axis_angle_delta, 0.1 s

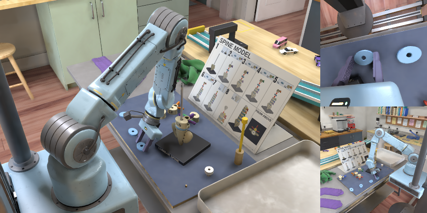R 344 222 27, -52 0 -86, 0 100 0, 46. Base. Camera -49 -666 871, 39 72 -58, 87 -49 -2

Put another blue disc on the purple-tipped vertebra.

position: 0.2 0.1 2.2; gripper: 3.7
base: 0.0 0.0 0.0
